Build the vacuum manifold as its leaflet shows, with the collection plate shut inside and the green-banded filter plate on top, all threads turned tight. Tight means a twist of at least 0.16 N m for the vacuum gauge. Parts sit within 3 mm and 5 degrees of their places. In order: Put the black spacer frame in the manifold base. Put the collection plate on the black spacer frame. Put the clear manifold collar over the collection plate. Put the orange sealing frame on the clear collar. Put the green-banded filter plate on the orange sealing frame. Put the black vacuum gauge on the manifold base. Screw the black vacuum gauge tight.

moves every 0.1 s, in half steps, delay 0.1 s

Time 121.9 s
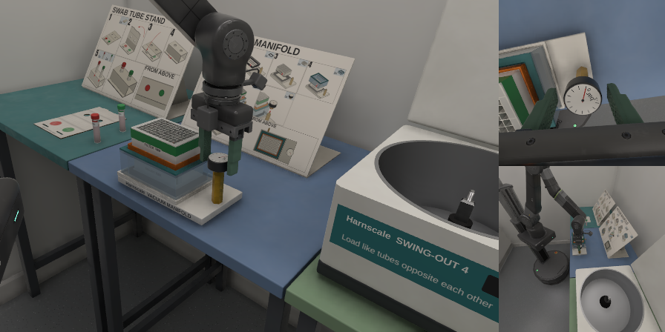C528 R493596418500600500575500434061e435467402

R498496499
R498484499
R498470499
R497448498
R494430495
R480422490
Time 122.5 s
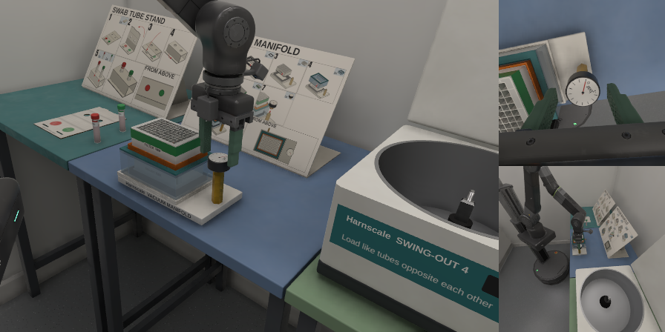C528 R492585417500600500575500434061e428462398

R466426485
R458442483
R460458483
R471476488
R485490494
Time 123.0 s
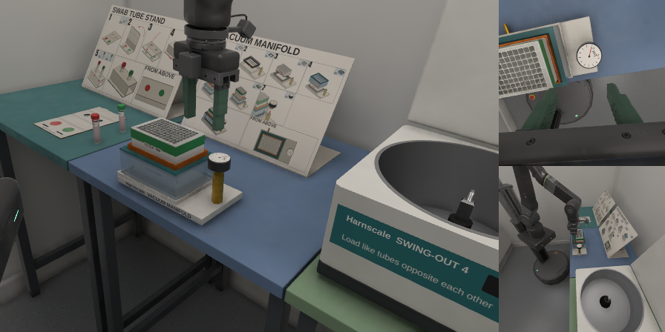C528 R484571414500600500575500434061e414456390

R494498498
hold
hold
hold
hold
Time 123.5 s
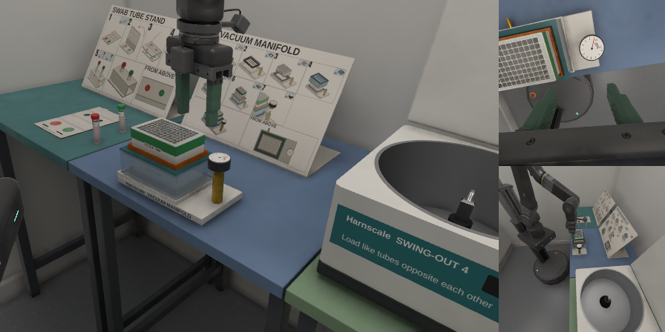C528 R483571414500600500575500434061e413455390

hold
hold
hold
hold
hold
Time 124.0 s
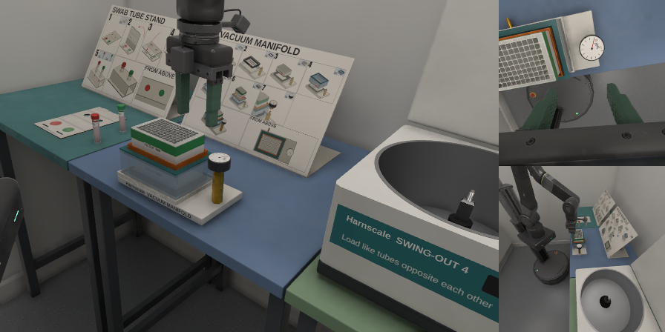C528 R483571414500600500575500434061e413455390

done
